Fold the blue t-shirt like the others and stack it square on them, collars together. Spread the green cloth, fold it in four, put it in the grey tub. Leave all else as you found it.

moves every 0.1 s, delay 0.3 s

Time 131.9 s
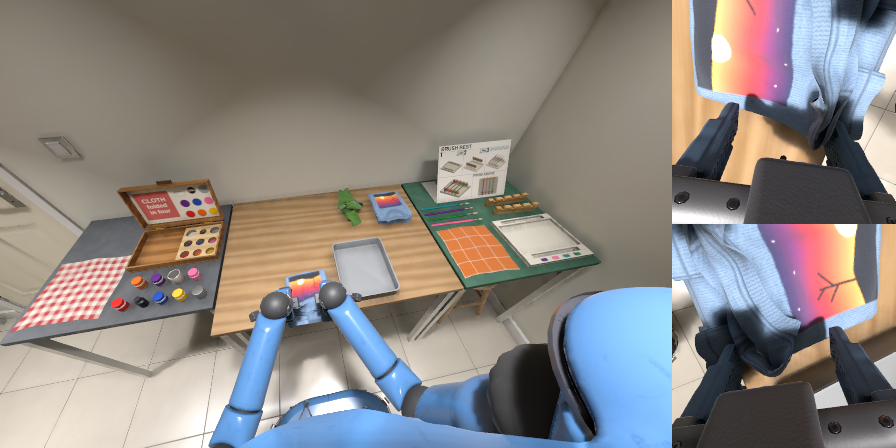C548 R488699342489592537486461591080e544655257 L455699336497592539518539410080e441655234

R502500490 L502500490499500500500
R502500486 L502500486
R503500483 L503500483
R504500482 L503500482
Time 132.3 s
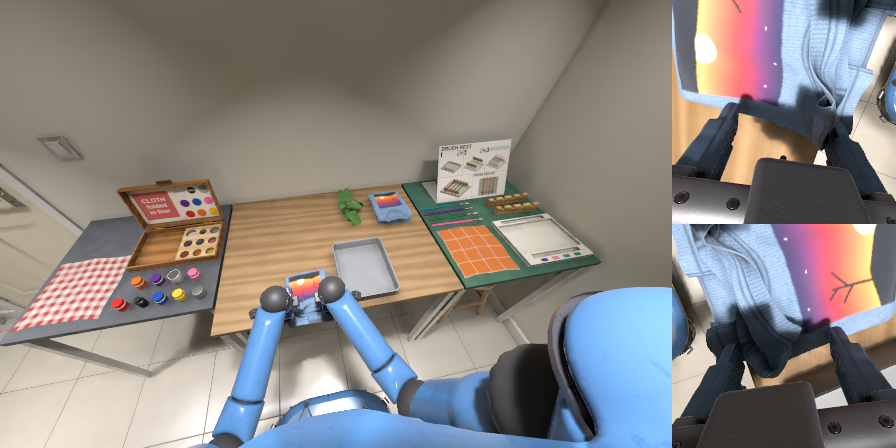C548 R489700340490595530484469594080e542655259 L456700334499595532518531407080e442655238

R504500481 L503500481
R503500481 L504500481
R503500482 L504500482501500500500
R503500483501500501500 L503499483
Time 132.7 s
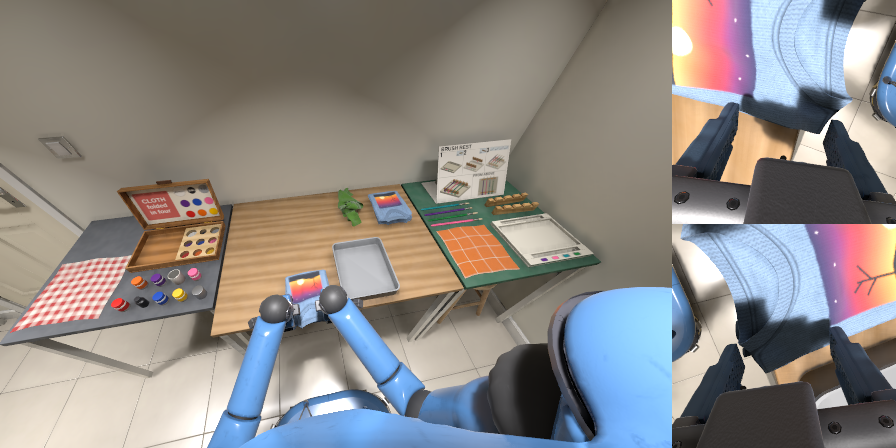C548 R490700333490595530485469594080e546655255 L457700327499595531518531407080e441655232

R503500484502500501500 L503500484502500500500
R503499485503500501500 L503500485503500500500
R503499486503500500500 L502499485503500501500
R503500485502500500500 L503499485503499501500
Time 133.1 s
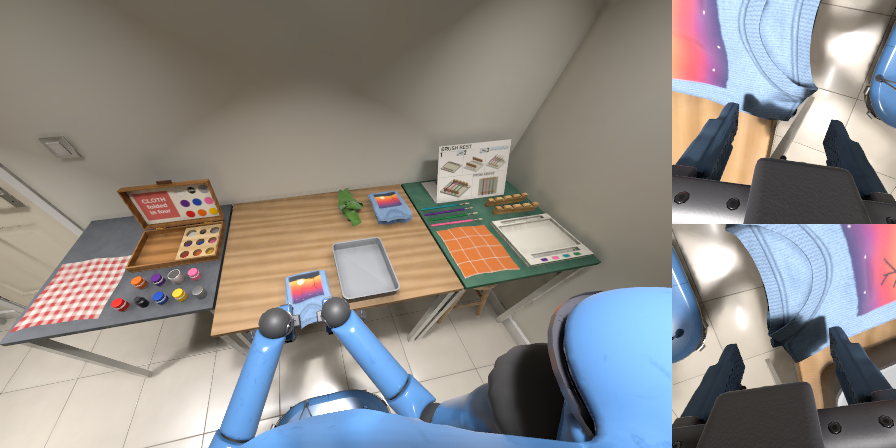C548 R491700325490594531485468593080e551655249 L458700319499594533518533407080e439654224

R502500485503500501500 L503500485503499500500
R503499485503500501500 L503500485503500500500
R503499486502501500500 L503499487
R502500488502501500500 L502499489502500501500
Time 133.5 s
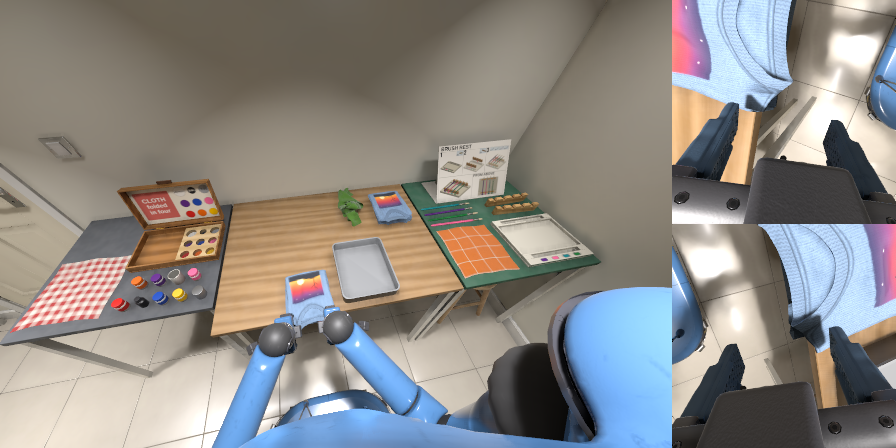C548 R493700318489593535485463592080e557654245 L460700312498593537518537409080e435653216

R501500492502500501500 L501500492
R501500495 L501500495501500500500
hold
L500500499
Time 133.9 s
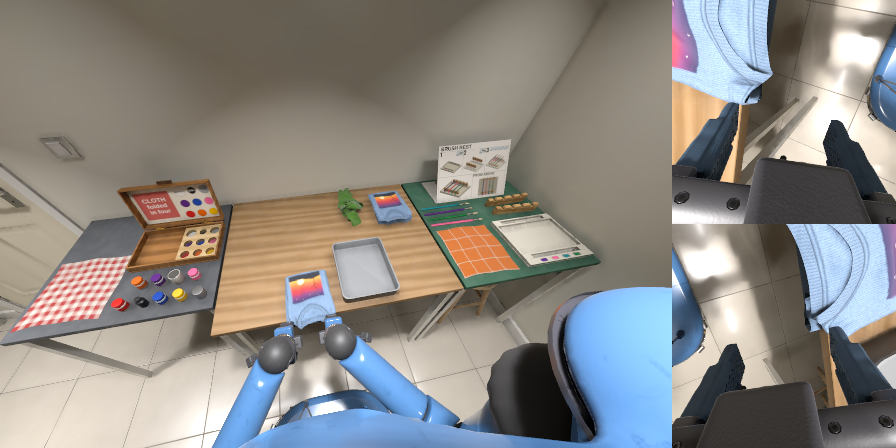C548 R493700313489591539486460590080e563653241 L460699307497591541518541410080e431651210

hold
hold
R500499500501500500500 L500500500501500500500
R500499501503499500500 L501500501503500500500
R500500501505499501500 L502500502505501501500
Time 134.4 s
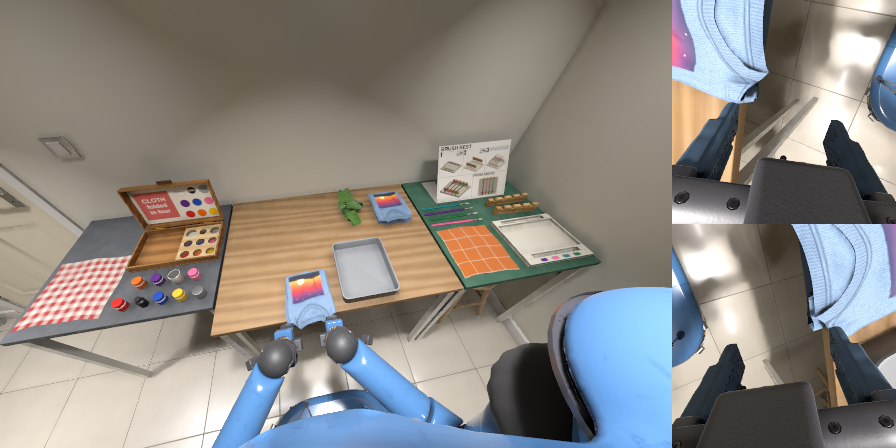C548 R494700312488591539486459590080e564653241 L461700306497591541518541411080e430650209

R500501502508499501500 L503500502507502502500
R500501502510498501500 L503500502510502502500
R500500502511498502500 L503500502511502502500
R500501502511498502500 L503501503511502503500
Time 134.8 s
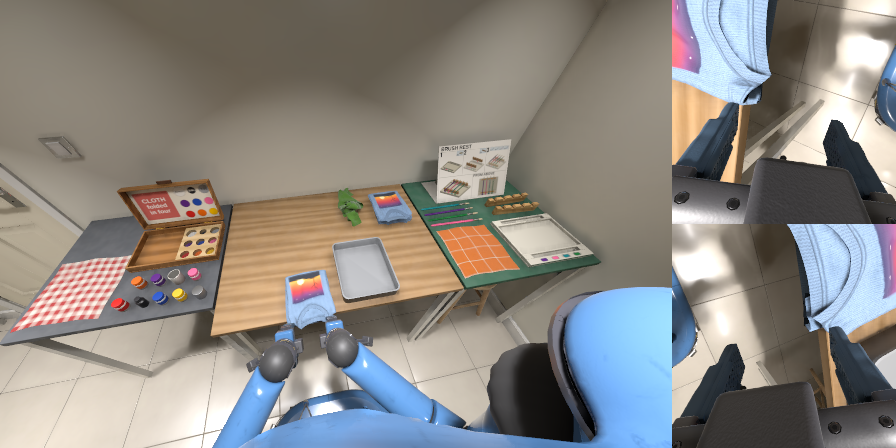C548 R494700312487589545486454588080e566652240 L461700306496589546517546413080e429650208

R500501502511498502500 L503502503511502503500
R500501502511498502500 L502502503511502502500
R500502502512498502500 L502501503511502502503
R500502502512498502500 L502502502511502502500
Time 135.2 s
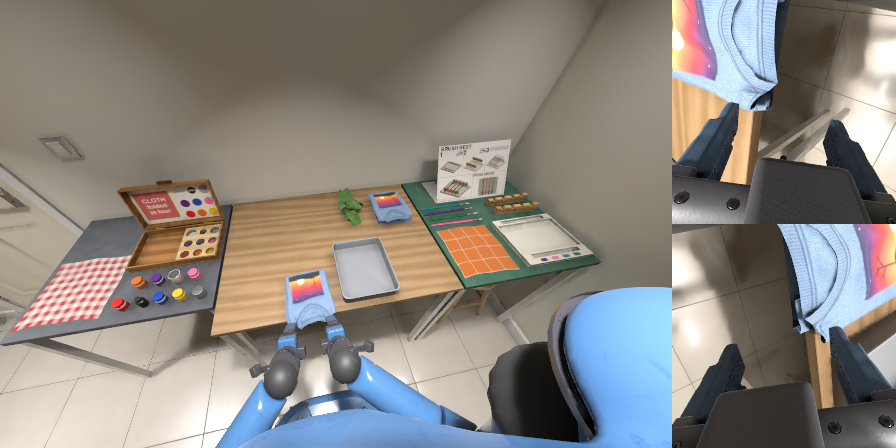C548 R493700313484580558484440578080e571651239 L463700307495580560512560421080e423648205

R500502502511498501503 L502502502512502502500
R500502502511499501500 L501502502512502503500
R500502502511498502500 L500502502511502503500
R500503502511498503500 L500503503511501502500
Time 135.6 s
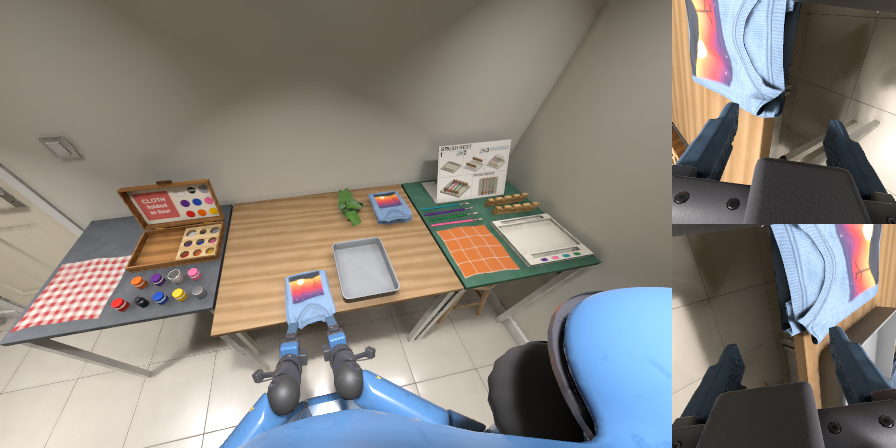C548 R493701314480568571484426566080e577649239 L463701309494568573508573432083e418647205

R500504503511499503500 L500504503511501501500
R499505503510498503500 L500505504511502500500
R498506504510498503500 L499507504510502500500
R499507505510499503500 L499507505510502500500
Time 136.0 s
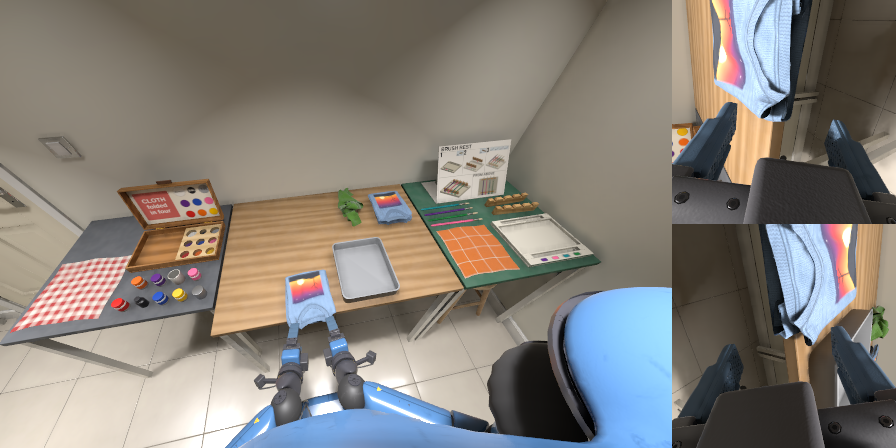C548 R494702315476554581485416552083e580648241 L464702310494554584504584446083e414646206

R499508506510498504500 L499507505511502501500
R500508506510498504500 L499507506511501501500
R500506506510499503500 L499507506511501500500
R499504506510498503500 L499504506511502500500
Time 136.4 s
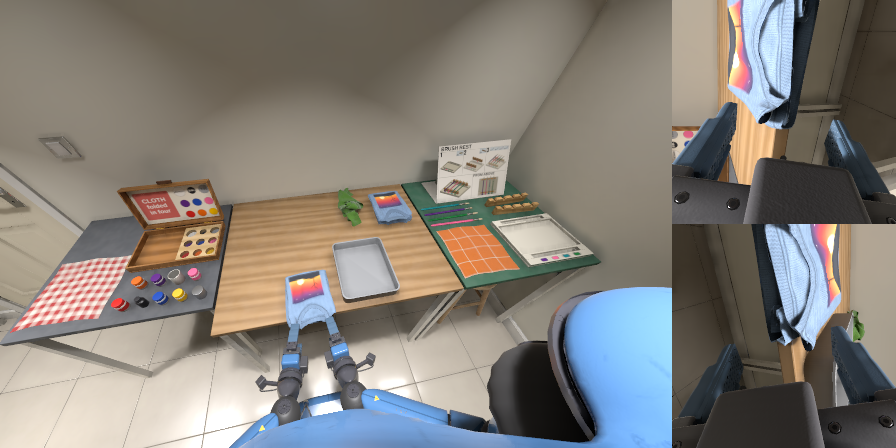C548 R493705317472540587488408538083e579649243 L463705312497540592502592460083e414646207

R498503506510498503500 L498502506510502501500
R498501506508499503500 L499501506507501500500
R499500507505499502500 L499500507505501500500
R500500507 L498500507
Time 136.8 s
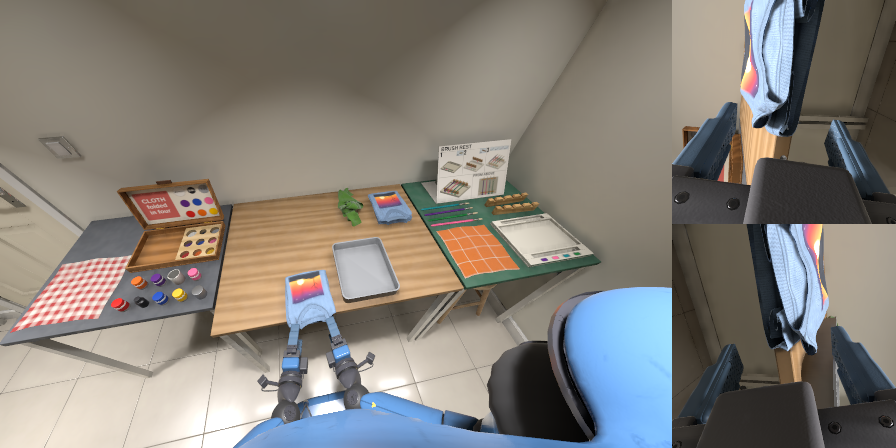C548 R493708320468524591492403523083e575650243 L463708314499524597500597476083e417648210

R499499508 L498500508
R498499508 L499499508
R498500507 L499499507
R499500505 L499500505
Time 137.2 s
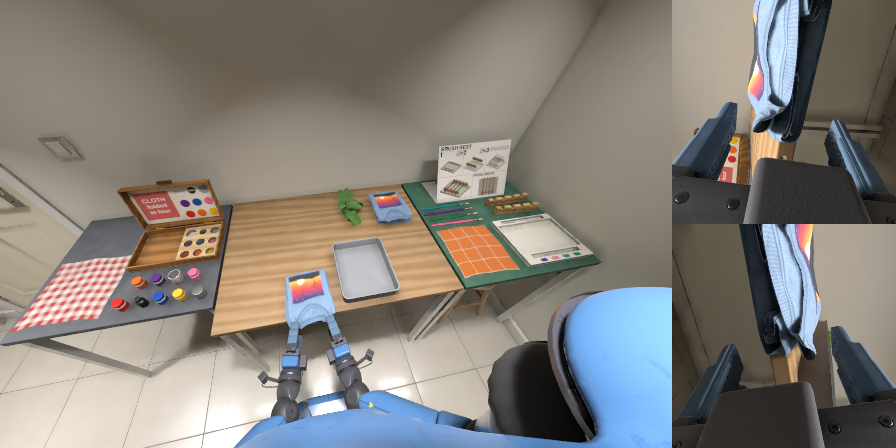C548 R492708323466518592494402516083e572651243 L462708317500518598500598482083e421649211

R500499503 L499500503
R500499501
hold
R500500500
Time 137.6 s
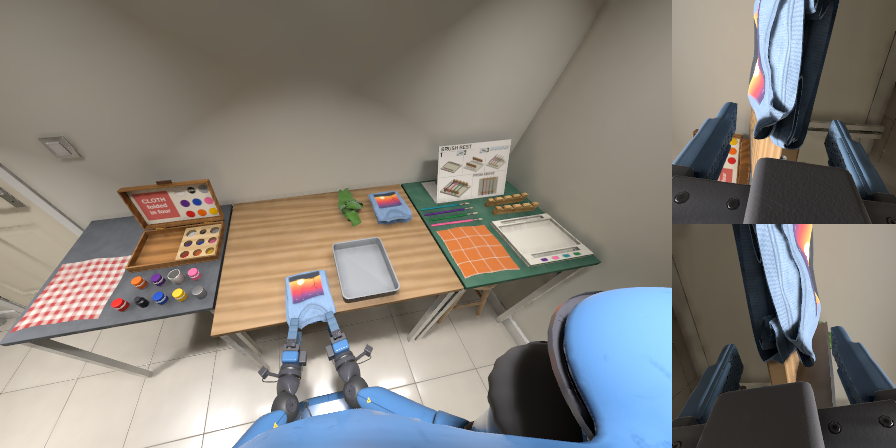C548 R491708326466518592494402516083e570651242 L462708320500518598500598482083e424650211

hold
R500500501 L500500501
R500500504 L500500504
R499500507500500500497 L499500507500500500497
R499500508 L499500508
R499500508 L500500508501500500500
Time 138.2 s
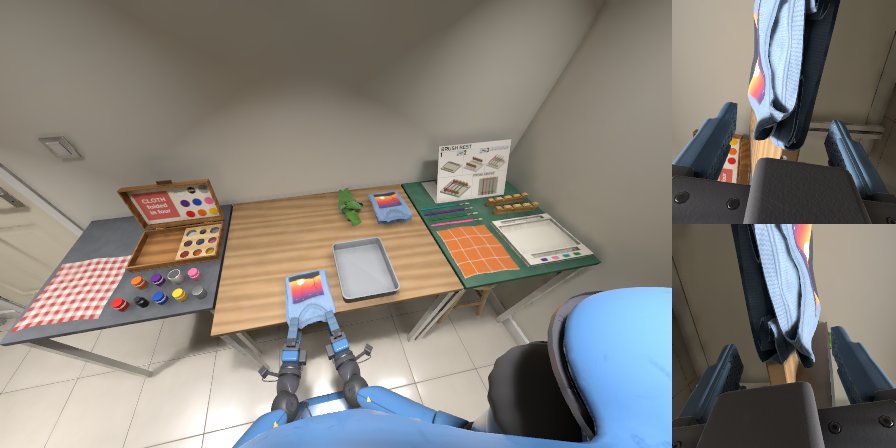C548 R491708326466518592494402516083e570652242 L462708321500518598500598482083e424650211

R499501505500501501500 L499500506
R499500503 L500500503
R500500501500500500500 L500499501
hold
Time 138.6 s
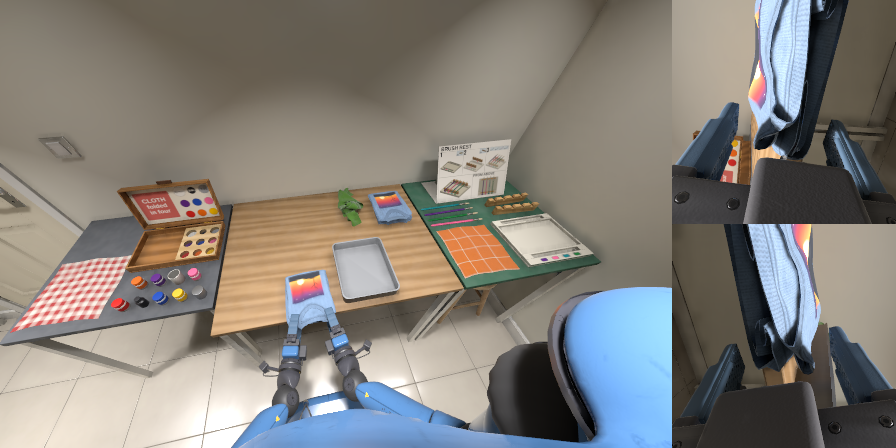C548 R491708330466517592494402516080e567652241 L462708324500517599500599483080e427651212

hold
R500499500500500500487 L500500500500500500487
hold
R500500500
hold
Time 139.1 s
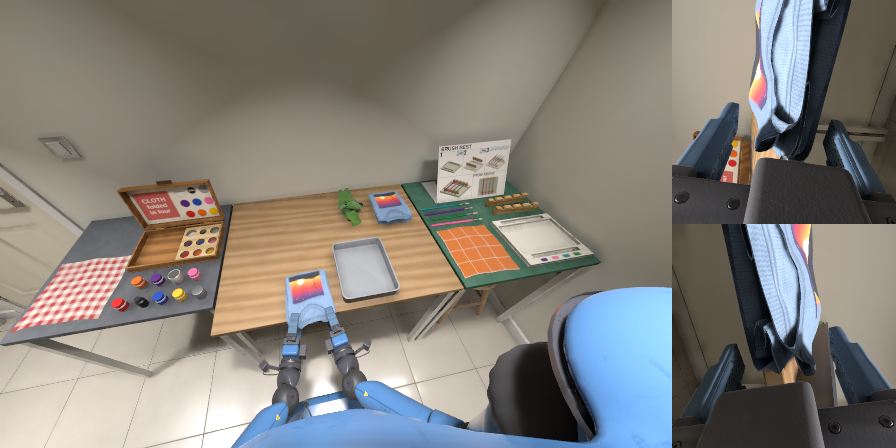C548 R491708330466517593494402516080e567652242 L461708325500517599500599483080e427651212

hold
hold
R500500500500500500487 L500500500500500500487
hold
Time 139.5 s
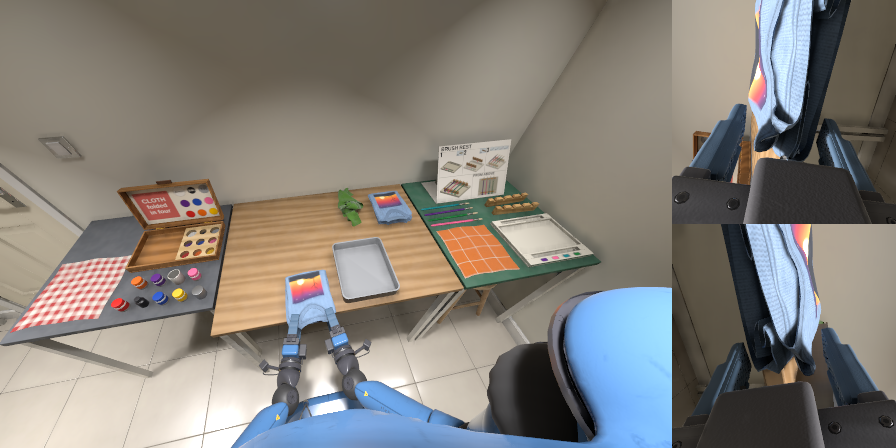C548 R491708330467517593494402516067e567652241 L461708325500517599500599483067e427651212

L500500499
hold
hold
R500499499500500500487 L500499500500500500487
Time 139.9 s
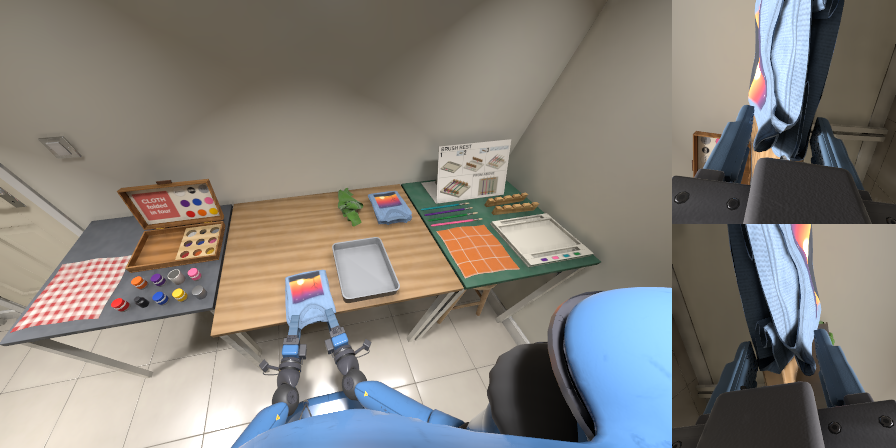C548 R491708330466517593494402516054e567652241 L461708325500517599500599483054e427651212

hold
R500500499 L500500499
hold
hold
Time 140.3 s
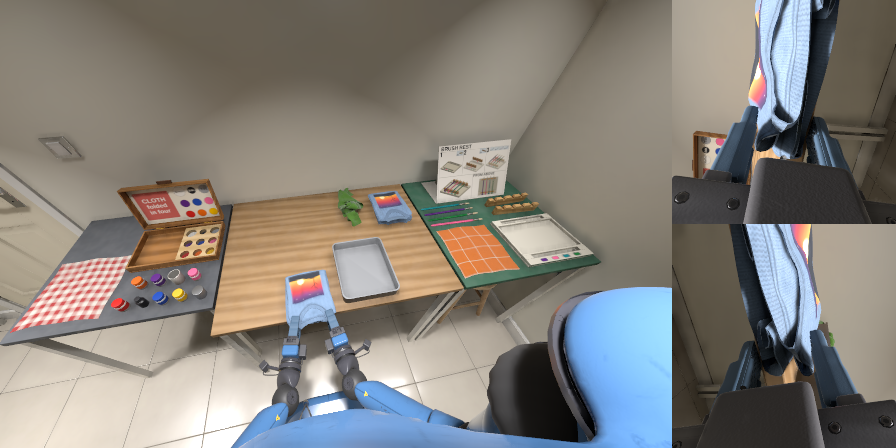C548 R491708330466517593494402516042e567652241 L461708324500517599500599483041e427651212

R500500500500500500490 L500500500500500500490
R500500500500500500490 L500500500500500500490
R500500500500500500496 L500500500500500500496
hold
